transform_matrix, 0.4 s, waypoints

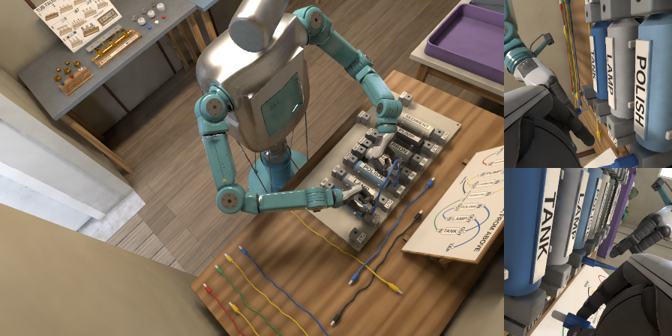R 593 -77 116, 86 14 -49, -17 99 -1, 3, tips 16 33 123, 16 58 126, 7 45 63. L 560 81 122, 77 -15 -62, 18 98 -1, 18, tips 15 -24 124, 15 -70 125, 7 -44 74. Base. Camera 683 -483 1147, -45 21 -87, 70 69 -20
right matrix: -0.481 -0.170 0.860 0.593 -0.090 0.985 0.145 -0.077 -0.872 -0.008 -0.489 0.116; gripper: 0.003; thumb: 0.016 0.033 0.123; index: 0.016 0.058 0.126; middle: 0.007 0.045 0.063
left matrix: -0.614 0.184 0.768 0.560 0.105 0.983 -0.151 0.081 -0.783 -0.013 -0.622 0.122; gripper: 0.018; thumb: 0.015 -0.024 0.124; index: 0.015 -0.070 0.125; middle: 0.007 -0.044 0.074
base: 0.000 0.000 0.000

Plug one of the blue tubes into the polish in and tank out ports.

right matrix: -0.480 -0.170 0.860 0.594 -0.090 0.985 0.144 -0.077 -0.872 -0.008 -0.489 0.113; gripper: 0.000; thumb: 0.018 0.047 0.118; index: 0.019 0.041 0.119; middle: 0.007 0.045 0.062
left matrix: -0.614 0.185 0.767 0.517 0.105 0.983 -0.154 0.102 -0.782 -0.014 -0.623 0.168; thumb: 0.015 -0.023 0.125; middle: 0.007 -0.043 0.074
